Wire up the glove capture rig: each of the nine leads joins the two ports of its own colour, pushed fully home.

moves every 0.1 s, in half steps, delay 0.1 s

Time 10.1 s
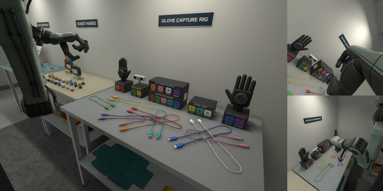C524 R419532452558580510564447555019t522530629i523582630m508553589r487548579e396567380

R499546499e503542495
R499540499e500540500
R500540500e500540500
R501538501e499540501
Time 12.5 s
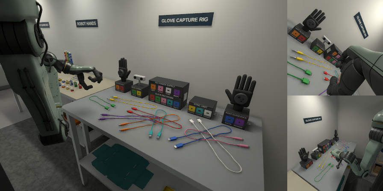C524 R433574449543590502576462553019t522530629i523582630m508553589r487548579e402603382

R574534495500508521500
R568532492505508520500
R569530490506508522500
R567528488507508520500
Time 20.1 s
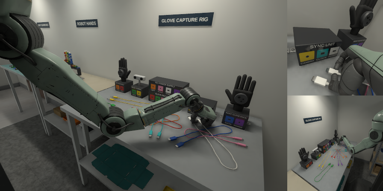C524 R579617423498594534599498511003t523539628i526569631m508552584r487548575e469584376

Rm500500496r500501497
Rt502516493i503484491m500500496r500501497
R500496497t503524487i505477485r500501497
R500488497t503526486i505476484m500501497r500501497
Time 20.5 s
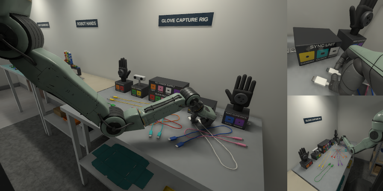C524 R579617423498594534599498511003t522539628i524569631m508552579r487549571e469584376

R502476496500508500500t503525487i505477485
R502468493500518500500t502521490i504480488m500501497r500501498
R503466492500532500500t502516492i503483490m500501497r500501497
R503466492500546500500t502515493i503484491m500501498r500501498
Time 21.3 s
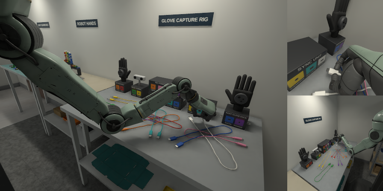C524 R581606419515594531593498463004t521539629i524570632m508555575r487552566e467585382

R511506506497538500500
R509512510497520500500
R507514510499508499500i505476483
R507512507t504521488i505479486r500500499
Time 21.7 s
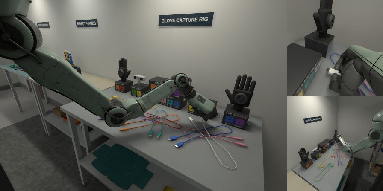C524 R583607420523594525578497438004t522539629i524570632m508554575r487552567e468581388

Rt503517491i504483489m500501498r499501498
R501502501t502513494i502486492
Ri503487493m500500499r499500500
Rm500499501r500500501
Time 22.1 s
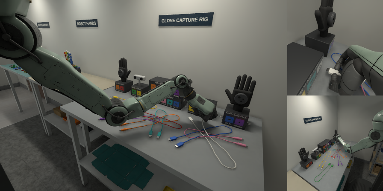C524 R584609421524594524577497437004t522539629i524569632m508555574r486553566e469581389

hold
hold
R504500504501502501500
R511498509503502503500
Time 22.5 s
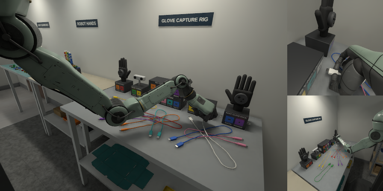C524 R584609421524594524577497437003t522539629i526569632m508554574r486553567e469581389

R516498515504502504500
R516498518505502506500
R515498516
R511498512
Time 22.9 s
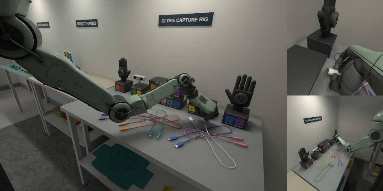C524 R587608424521594527576501436003t522539629i526569632m508554574r486553567e473577391

R507498510
R504498507
R503500506t503514493i501486491m500500501r500499501
Rt504516492i502483490
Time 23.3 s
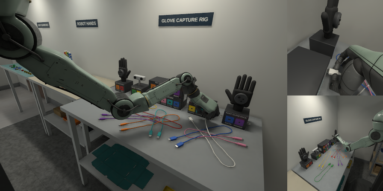C524 R589608426521594527576502435003t521540629i526569632m508554574r486553567e475575392

Rt505519491i503481488
Rt505522489i505479486
Rt505524487i505477484
Rt506526485i506475482
R500500503501500501500
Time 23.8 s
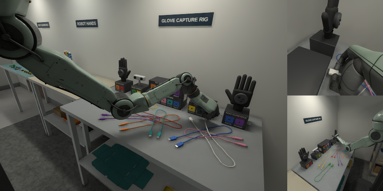C524 R589608426521594527576501435004t521539629i524570632m508554575r486552568e475575392

R500498503
hold
R503498506500502500500
R504498510500504500500
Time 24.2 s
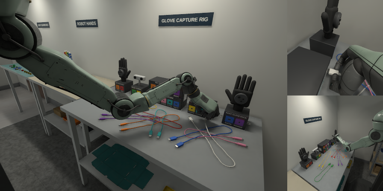C524 R589608426521594528576502435004t521539629i524570632m508554575r486552568e475574392

R505498514500506500500
R506498516500508500500
R507500520500508500500
R510500523501508499500
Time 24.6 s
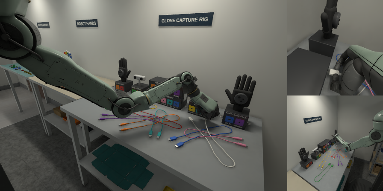C524 R589608427522594526573502432003t519540629i524570632m508554575r486552568e476573393

R510500520500506500500
R508498517500504500500
hold
hold
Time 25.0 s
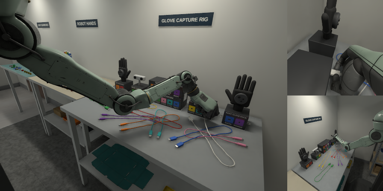C524 R590608428524594526570502428003t518540628i524570632m508554575r486552568e476571395

R505500512t505517491i504482489
R504500507t501504498i501495498
R503500506t500499500i500501500
R501500504
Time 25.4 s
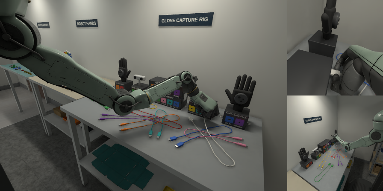C524 R590608428524594526570502428003t517540628i524570632m508554575r486552568e476571395

R500500503t501498500i500501500
hold
Rt500496500i499503499
R499500499t502495500i499507498m500499505r500498504
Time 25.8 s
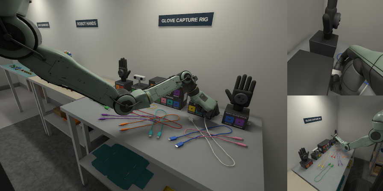C524 R590608429524594526570502429006t517538628i524572632m508554575r486552568e476571395

Rt503497501m500498509r500499506
Rt504500501i500502499m500499510r500499506
R497502497500498500500t503502501m500500508r501499507
R493504493500496500500m500500505
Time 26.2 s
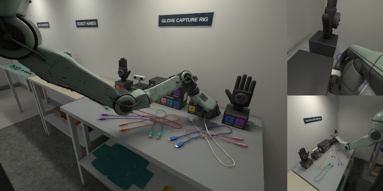C524 R590608429524594526570502428012t520534629i523578631m508552584r486550573e476571395

R491504487500492500500i500499500m500500503r500499505
R488502484499490499500m500500502
R487504482500490500500
R488504484500490500500
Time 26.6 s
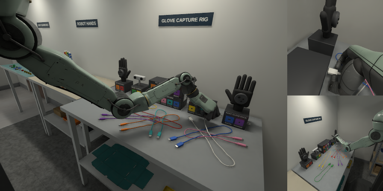C524 R588609426523594527574501432010t522536629i523577630m508552589r486549579e474575393

R491504487500490500500
R492502491
R497500494500498500500
R499500499500498500500
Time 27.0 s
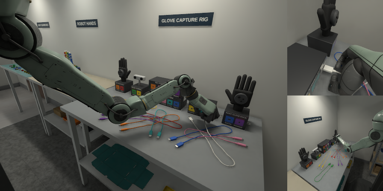C524 R586610423521594528578502437009t522536629i523577631m508552589r486549580e471579389

R500500500
hold
Rt500501500i500498500
R504498502t500504500i500495500
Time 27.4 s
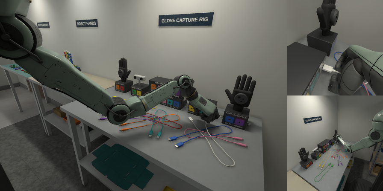C524 R586610423520594528578502438009t522536629i523577631m508552589r486549580e471579389

R507496502
R506496500i500495500
R500498500t500502500i500495500
Ri500495500
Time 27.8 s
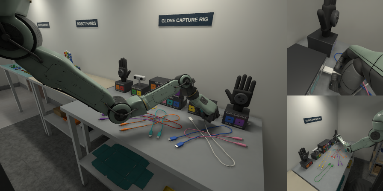C524 R587609423520594528578502438003t522540629i524571631m508552589r486549580e472578389

Rt500503500i501495500
R500502500t500504500i501495500
Rt500505500i501495500
Rt500505500
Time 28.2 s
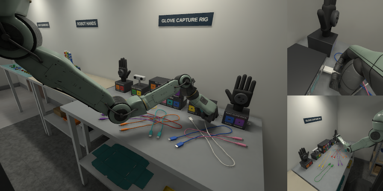C524 R587609423520594528578502438000t522543629i525566631m508552589r486549580e472578389

Rt501509495i501491495m500500499r500500499
Rt503519488i504481487m500500496r500500496
Rt505526482i506475481
R500498500t504523485i505477484m500500496r500500496
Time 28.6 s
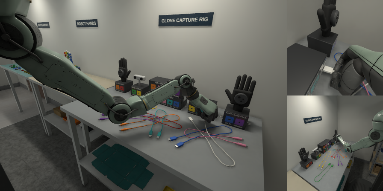C524 R587609423520594528578502438000t522546629i525564631m508553587r486549577e472578389

Rt503519489i504481488m500500496r500500497
Rt502516491i503484490m500500496r500500497
R501498504t503519489i504482488m500500496r500501497
R501498507500502500500t503521487i504479486m500500496r500501497
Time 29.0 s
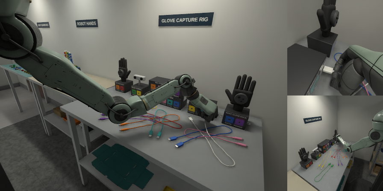C524 R587609423520594528578502438000t522546628i525563631m508553582r486549573e472578389

R502498511t504523485i505477483r500501497
R506498516500504500500t504524484m500500497r500501497
R507496520500504500500m500501497r500501497
R509496522499504499500
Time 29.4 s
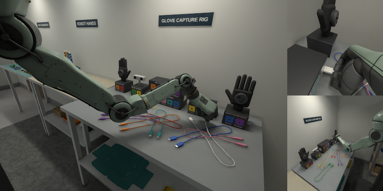C524 R587609424521594527576502435000t521546628i525563631m508553578r486551569e473577390

R510494523500504497500
R513494526
R513494526
hold
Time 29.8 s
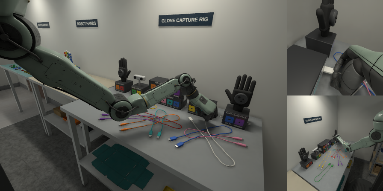C524 R587609424522594527574502433000t521547628i525563630m508554576r486551568e473576391

R513494526
hold
R513494526r500501500
R511494525t504517489i504483488m500500502r500500502
R510496518t502505496i501497496m500500505r501498507
R508496512t501496500i499507500m500497510r500498508
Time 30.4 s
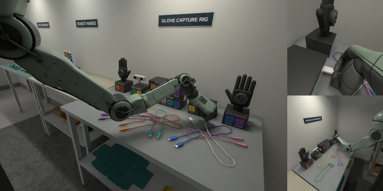C524 R587609424522594527574502433000t521547628i525564630m508554576r486552568e473576391

R504496507t501494501i499508501m500499510r500499507
R503496503t501494501i499508501m500500507r500499506
R503498500t501495502i499506501m500501504
R503500497t502496502
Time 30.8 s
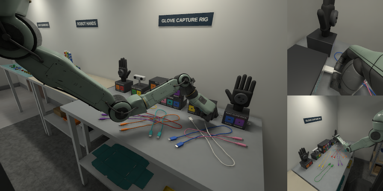C524 R587609425522594527575501434000t521543628i524571630m508552587r486549577e472577391

Ri500499500
hold
Rt502498501
R500498503t502499501i500499500
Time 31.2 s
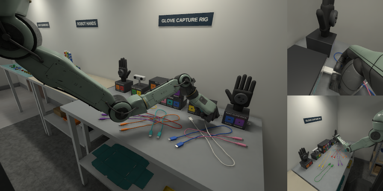C524 R587609424522594527575501434004t522540629i524573631m508552589r487548580e472577391

R497494503
R493486501t501500500
R479476503500494500500t500501500
R463470509500486500500t499502499
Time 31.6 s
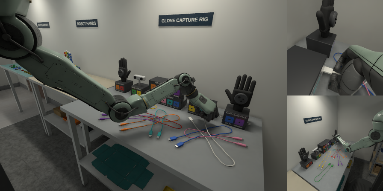C524 R586608424522594527575501434005t523539630i524572631m508552589r487548580e472577391

R439466525500476500500
R421464541500468500500
R406466554500462500500
R396470561500456500500
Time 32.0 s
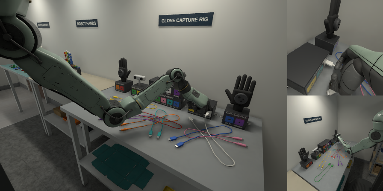C524 R574600429518594531585501447003t523540629i524572631m508552589r487548580e465583390

R392476565501454501500
R392482565501452501500
R392490565501452501500
R390496566501452501500
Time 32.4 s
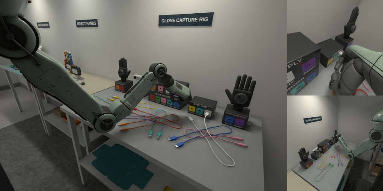C524 R550595443508593535598500479003t523540629i524572631m508552589r487548580e454591389

R389498568501452501500
R390500569503452500500
R390502569504452502500
R389502568503452503500
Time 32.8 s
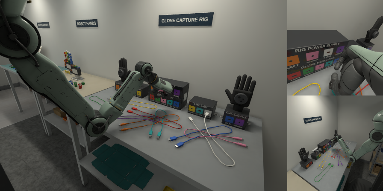C524 R525594458496593536599499514003t523540629i524572631m508552589r487548580e444595388

R390500569501452501500
R390502569501452501500
R389506571503452503500
R390512569503452503500
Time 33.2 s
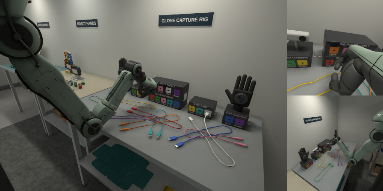C524 R500594473483593533588499548003t523540629i524572631m508552589r487548580e437597390

R392518568501452501500
R392524568501452501500
R395528565503456503500
R403532560503460503500
